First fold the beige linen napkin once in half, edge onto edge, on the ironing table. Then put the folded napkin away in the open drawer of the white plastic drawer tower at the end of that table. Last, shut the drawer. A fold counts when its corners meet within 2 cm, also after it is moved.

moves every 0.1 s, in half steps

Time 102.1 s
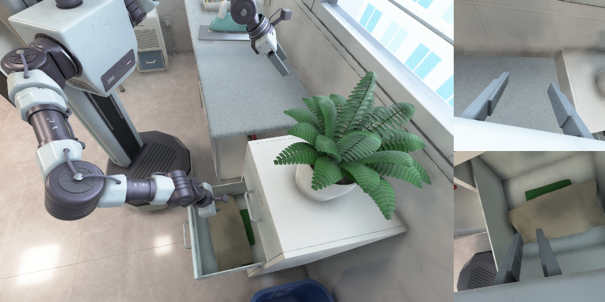C556 R495703318537592513519506402026e421600293 L552606407567574495491501400076e486538466

R470442421493502489482
R466448421495502488500
R467460431497500488487
R476470446
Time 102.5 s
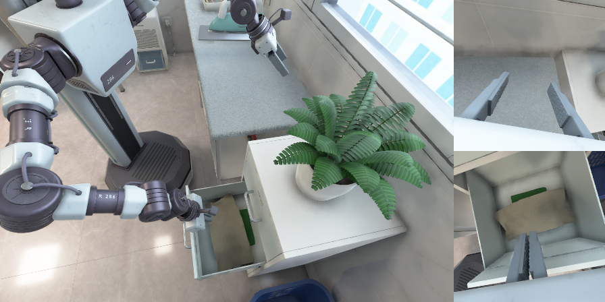C556 R489693303544589509519500402001e407593285 L552606407567574495491501400076e487538466

R486482469498500494500
R495490488
hold
hold
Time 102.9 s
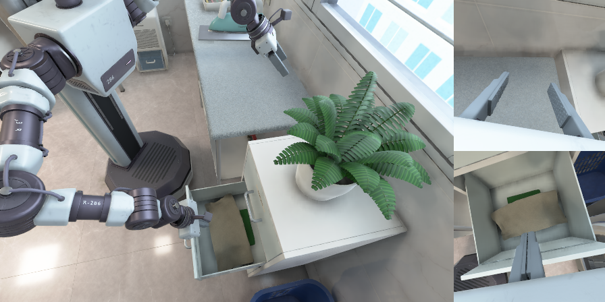C556 R488691299547588508519499402000e403593283 L552606407567574495492501400076e487538466

hold
R504500496500510502500
R509502491500520504500
R519506484498538506500
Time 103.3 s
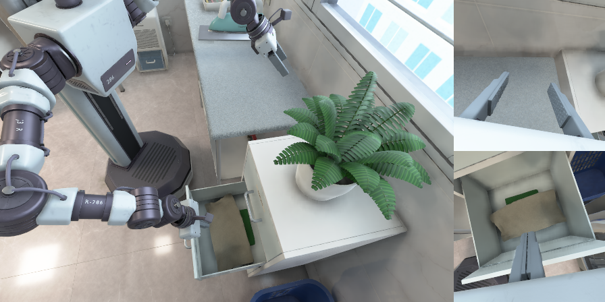C556 R488691297546589505512500401000e404593284 L552606407567574495492501400076e487538466

R526508478496550506500
R530508476494560504500
R530508472494562502500
R530508472494562498500
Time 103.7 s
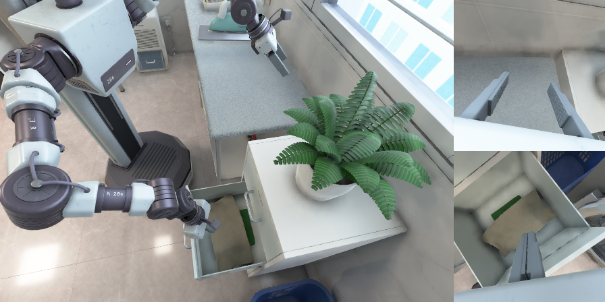C556 R494693292542590486475497403000e413595288 L552606407567574495492501400076e487538466

R530508472493560493500e563516535
R530508472491560489500
R532506473489560487500
R530508472489560485500
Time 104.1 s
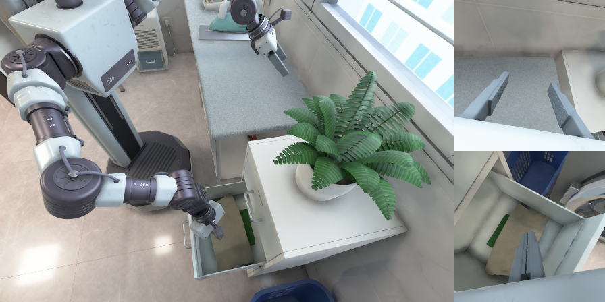C556 R500695286537586465438495422000e425599295 L552606407567574495492501400076e486538466

R530510474489558483500
R526520470491546483500
R523532466493532485500
R517548461495518492500
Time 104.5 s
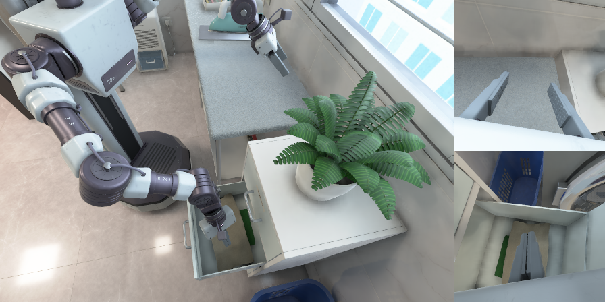C556 R506700280532580449416499446000e433607303 L552606408567574495492501400076e486538466

R515558461
R511550469
R508534479
R503516490
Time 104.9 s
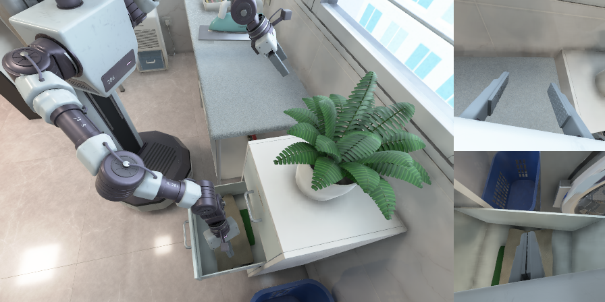C556 R509710274531579447414500449000e436614309 L552606407567574495492501400076e486538466

R500506498
hold
hold
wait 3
R496496500
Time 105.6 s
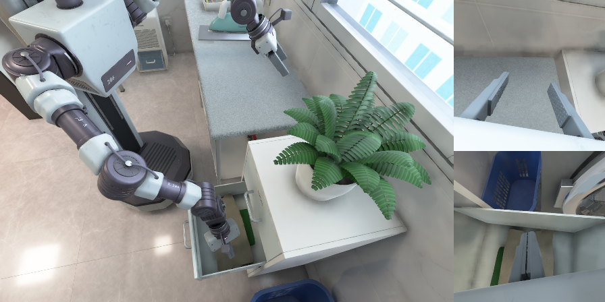C556 R509711273531579447414500449000e437615309 L552606407567574495492501400076e486538466

hold
hold
R498498500
hold
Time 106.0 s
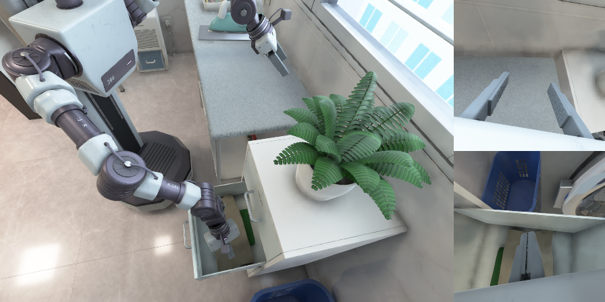C556 R509711273531579447414500449000e436615309 L552606407567574495492501400076e486538466

R498498502
R498502502 L498502502
R498514502e505518506 L498514502e502518494
R498530502e505534506 L498532502e502536494
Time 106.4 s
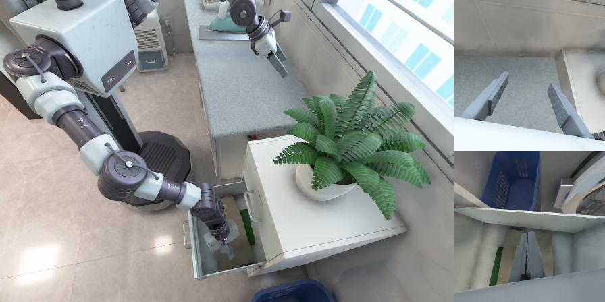C556 R509713273531579447414500449000e437616310 L552608408567574495492501400076e487539466

R500546502e505550508 L498548502e502550494
R500554502e505558510 L500556500e506556495
R498552502e503556510 L498554502e506554496
R498544502e503550508 L498546502e504550496
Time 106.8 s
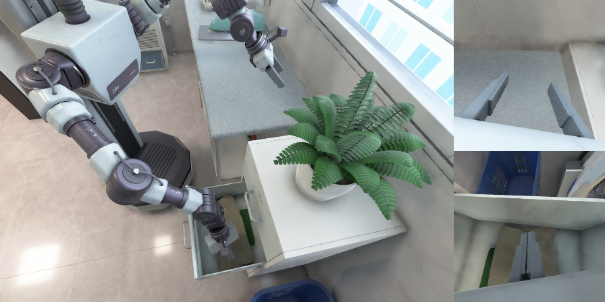C556 R509724273531579447414500449000e437626310 L552619407567574495491501400076e487549466

R500538502e504546504 L498538502e502546496
R498540502e504546504 L498538502e500548496
R498534502e502544500 L498536502e498546496
R498522502e500532498 L498524502e498536496
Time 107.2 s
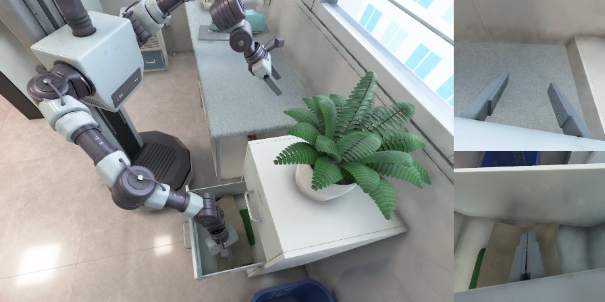C556 R509732273531579447414500449000e437635310 L552627407567574495492501400076e487558466

Re500514500
hold
hold
hold
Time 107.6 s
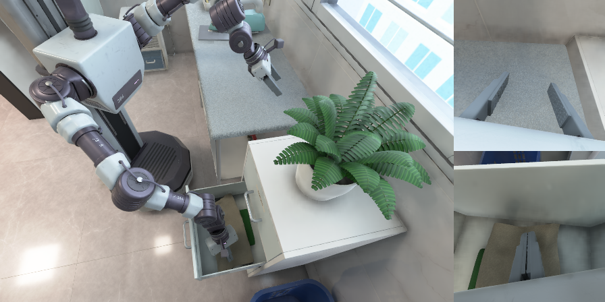C556 R509732273531579447414500449000e436636309 L552627407567574495492501400076e486559466

hold
R496508496
R491518489
R487528485
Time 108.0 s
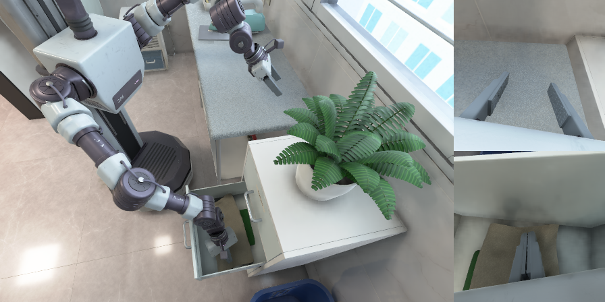C556 R508734271531579447414500449000e436638310 L552627408567574495492501400076e486559466

R489528485
R491526489
R494520496
R496516500
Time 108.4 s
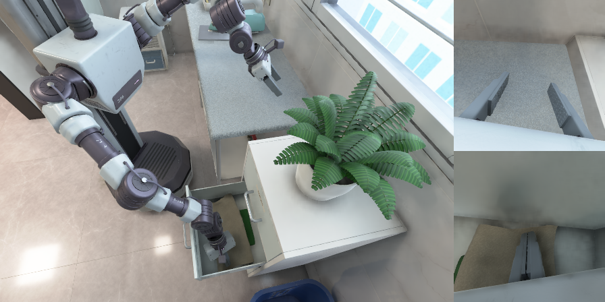C556 R507740269531579447414500449000e436642312 L552627407567574495492501400076e486559466

R498510502
R498504502
hold
hold
R502502504
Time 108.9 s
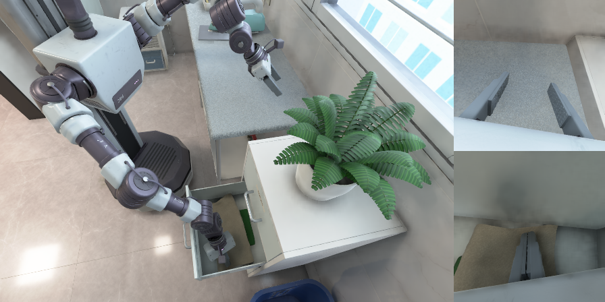C556 R507741269531579447414500449000e436643313 L552627408567574495492501400076e486559466

R505502506
R509502509
R509502509
R509502509
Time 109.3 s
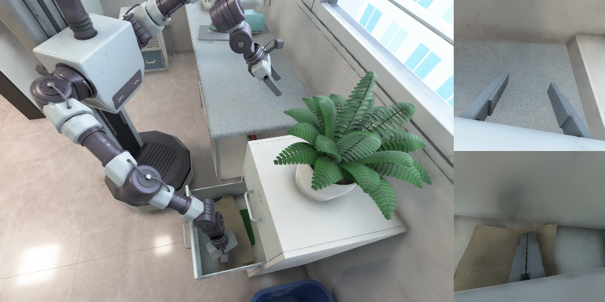C556 R509741270531579447414500449000e438644315 L552627408567574495492501400076e486559466

R507502509
R503502508
hold
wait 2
R498488504
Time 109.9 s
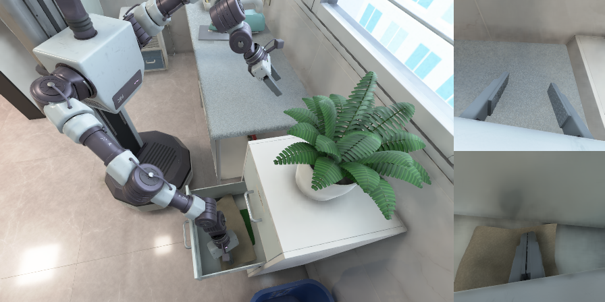C556 R510741271531579447414500449000e439644317 L552627408567574495492501400076e486559466

R496478504500500500512
R492472499500504498500
R488476497500506496526
R484482495502510496500
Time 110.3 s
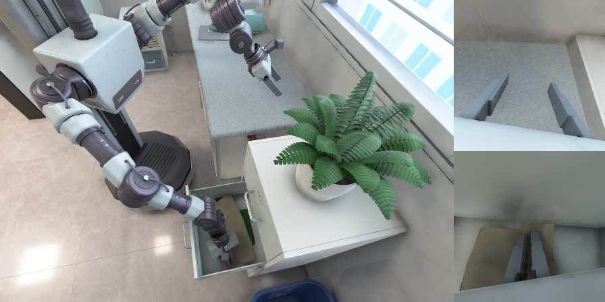C556 R509737271531579447413501450013e437641313 L552627408567574495492501400076e486559466

R482490495502512496528
R480492494502512496500
R480494496502510496519
R482492497502510496500
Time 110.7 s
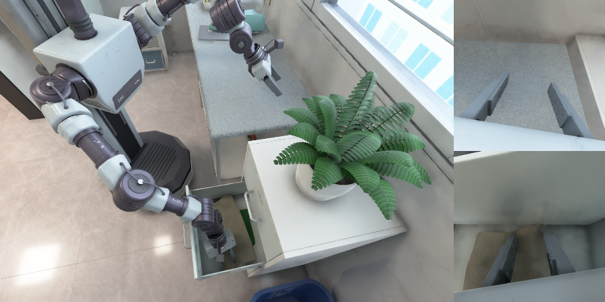C556 R506735269529579446410504457049e435639309 L552627407567574495492501400076e486559466

R486494497500508498500
hold
R496498502500502500500
hold
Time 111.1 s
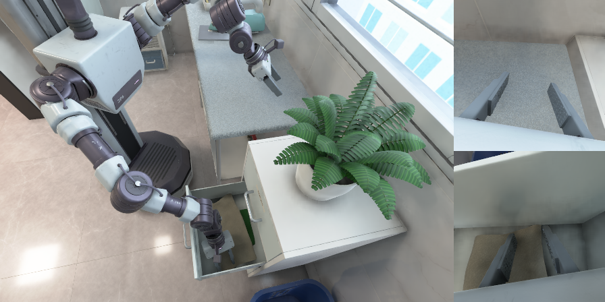C556 R504735269528579445408505461050e434639309 L552627407567574495492501400076e486559466

hold
R498502502
R498506504
R498510506
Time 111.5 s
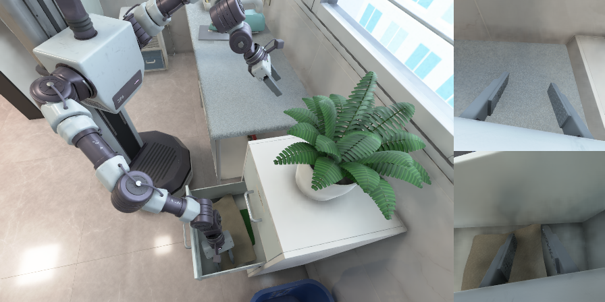C556 R504736269528579445408505461050e434640309 L552627407567574495492501400076e486559466

R498512504
R498512504
R498508504
R498504504
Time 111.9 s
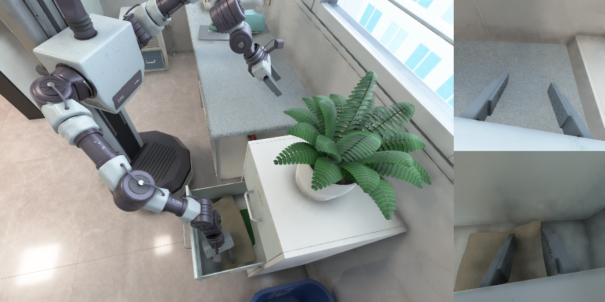C556 R504739270528579445408505461050e435642311 L552627407567574495492501400076e486559466

hold
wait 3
R502498502
R506498504
R510498505
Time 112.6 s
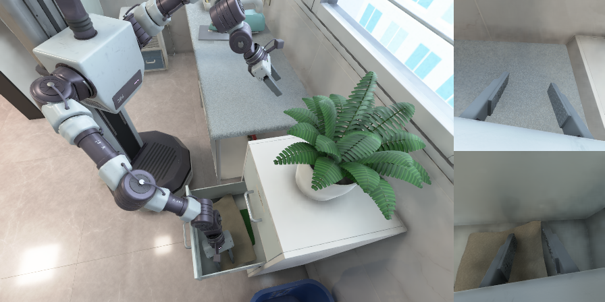C556 R504739270527579445408505461050e435642311 L552627408567574495492501400076e486559466

R514498505500500498500
R514498505
R514498505
R514498505
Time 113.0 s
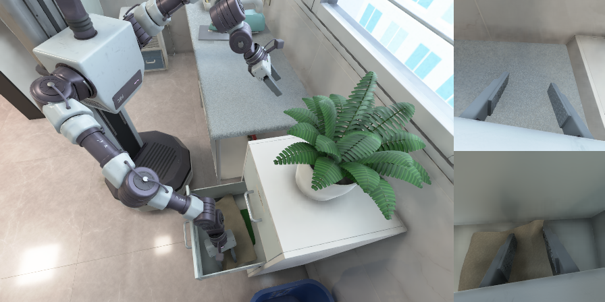C556 R507739271528579445408505461050e437643314 L552627408567574495492501400076e486559466

R514498505
R512498505
R510498505
R506498502
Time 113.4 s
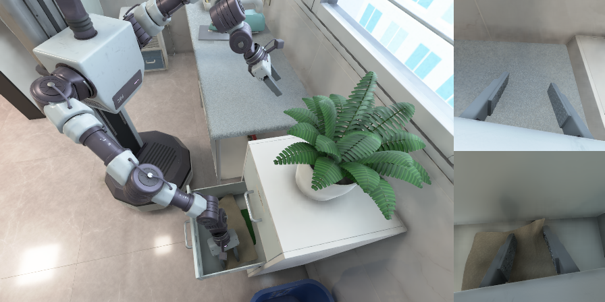C556 R509739271528579445408505461050e440644317 L552627408567574495492501400076e486559466

hold
hold
hold
R492496499
R484492501
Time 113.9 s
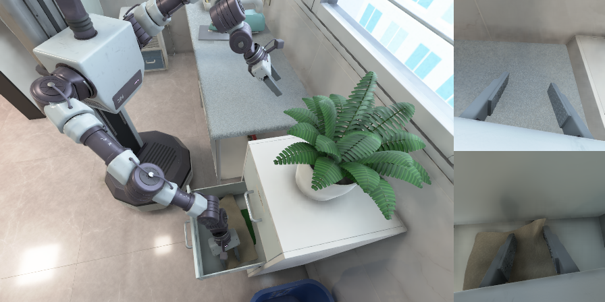C556 R510739272528579445408505461050e440644317 L552627408567574495492501400076e486559466

R476480504498500502500
R473468508498500504500
R477460510498500506500
R483462511497500508500
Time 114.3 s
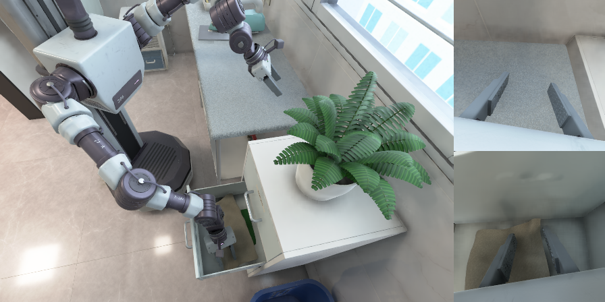C556 R505734273526579444408503461050e436639310 L552627407567574495491501400076e486559466

R489476509
hold
hold
hold
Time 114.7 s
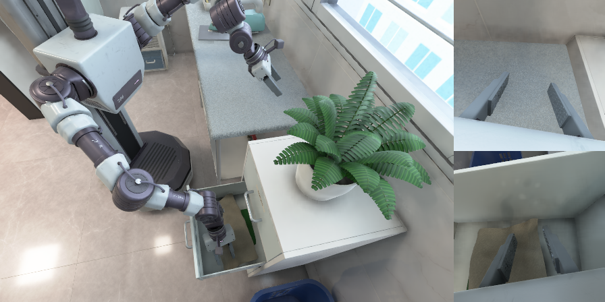C556 R504731274524579443408500461050e436637309 L552627407567574495492501400076e486559466

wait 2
R500480504500498500495
R503458508500494500485e501470488
R507428511500490500500
R507410517500484502483
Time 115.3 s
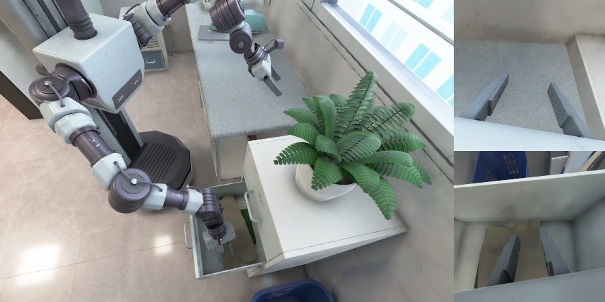C556 R505724275526579444410500457035e435631306 L552627407567574495492501400076e486559466

R502406520502476504500
R498416526505466506483
R492430529509454509500
R489440535509444509488
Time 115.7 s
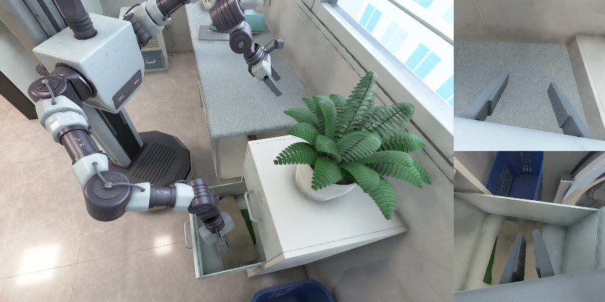C556 R505707280535581454421499439013e428619297 L552627408567574495492501400076e486559466

R485446537509440509500
R483448541507438507491
R477456540505438506500
R469464540505436506500
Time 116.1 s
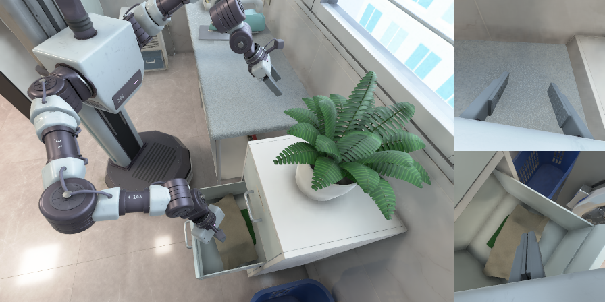C556 R501698287545585474453499412000e415611288 L552627407567574495492501400076e486559466

R461470537503438508500
R455474537503438508500e449476480
R453478538504438506500
R453478536502442504500
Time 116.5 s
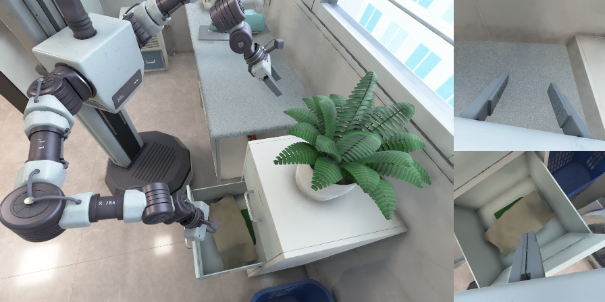C556 R493693294547588496493499400000e404607284 L552627407567574495492501400076e487559466

R462482529502452500500
R474488520502466500500
R487492511502482500500
hold
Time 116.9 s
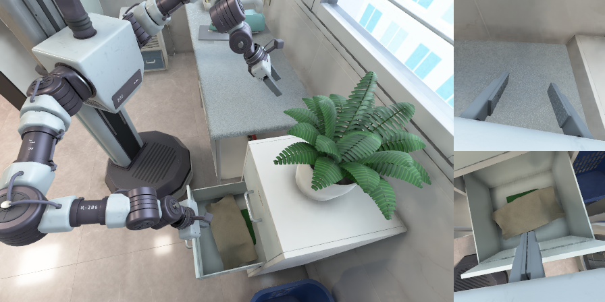C556 R488690298546588509519500402000e397606282 L552627407567574495492501400076e487559466

hold
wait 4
R500500502
hold
hold
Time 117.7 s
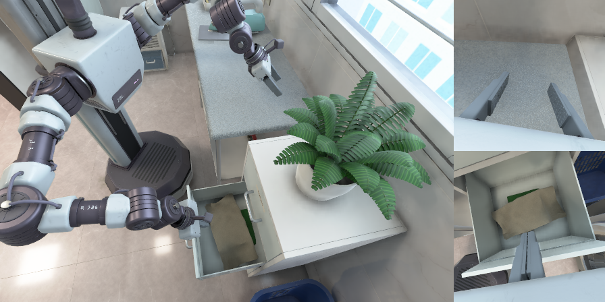C556 R488691298546588509519500402000e397606282 L552627407567574495492501400076e487559466

hold
R484496503500500494500
R468494503501500486500
R440494503504500474500
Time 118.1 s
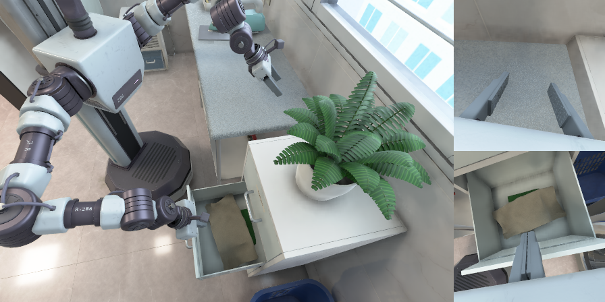C556 R485690299550586509519500402000e392607281 L552628407567574495492501400076e487559466

R425494504507500466500
R419504504509500463500
R429514504509498461500
R450534502507500460500
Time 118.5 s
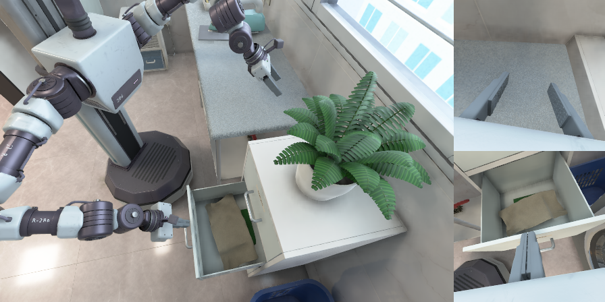C556 R471691299568572513519500402000e366612280 L552627407567574495491501400076e487559466

R470548500507500460500
R494560500507500464500
R510562503507500468500
R525550508504500476500
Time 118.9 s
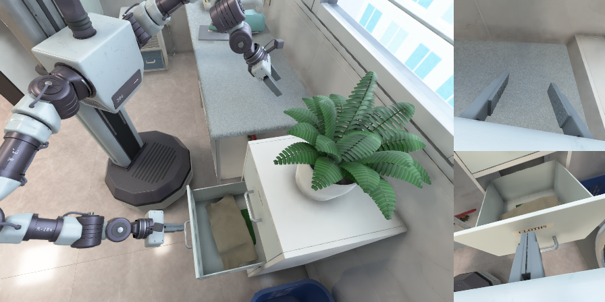C556 R468702299583553516519500402000e365619281 L552627407567574495492501400076e487559466

R535532511501500484500
R549514512e558528501
R559504513e556518501
R575496514e562516503
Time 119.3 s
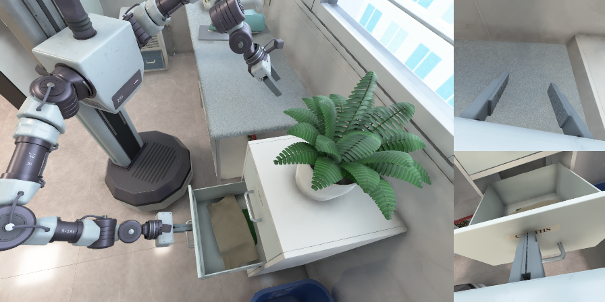C556 R476707301587547517519500402000e375625281 L552627407567574495491501400076e487560466

R587496517e574516506
R597496518
R599496518
R597496518
